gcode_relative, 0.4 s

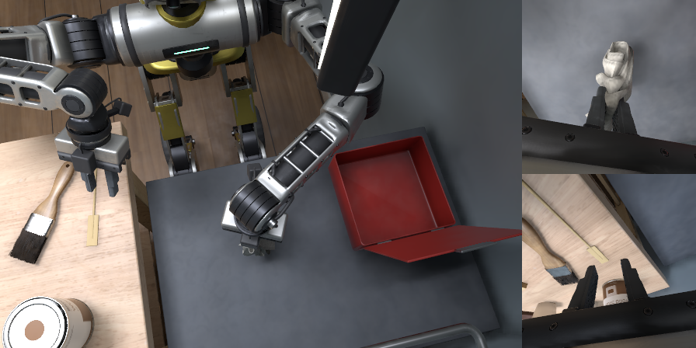R 367 -218 200, 42 -20 -88, 43 90 0, 34. L 504 49 130, 1 1 -100, 44 90 1, 11. Base. Camera 650 13 943, -31 9 -95, 22 97 2

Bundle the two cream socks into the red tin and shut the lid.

T2 G91 G1 X1.8 Y2.5 Z11.0 A-0.2 B0.5 C0.1 S6.2
